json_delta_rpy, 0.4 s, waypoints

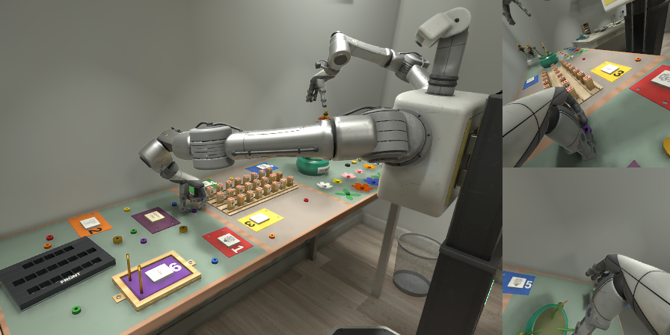R 602 -305 318, 1 0 -100, 87 -49 0, 104, tips 9 -10 133, 25 112 135, 7 113 135, -11 113 131. L 637 329 8, -23 6 -97, 27 96 0, 9, tips 17 -33 122, 18 -69 124, 7 -47 80, -11 -43 71. Base. Camera -181 966 569, 62 -69 -36, -73 -68 5

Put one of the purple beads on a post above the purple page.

{"right": {"position": {"x": 0.0, "y": 0.1, "z": 0.1}}, "left": {"position": {"x": 0.2, "y": -0.2, "z": 0.1}, "grip": 0.00, "thumb": {"thumb_x": 1.5, "thumb_y": -8.1, "thumb_z": 0.0}, "index": {"index_x": 0.8, "index_y": 9.8, "index_z": 0.0}, "middle": {"middle_x": 0.0, "middle_y": 0.0, "middle_z": 0.1}, "ring": {"ring_x": 0.0, "ring_y": -0.2, "ring_z": -0.2}}, "base": {"forward": -0.1, "left": 0.2, "turn_left": 0.0}}
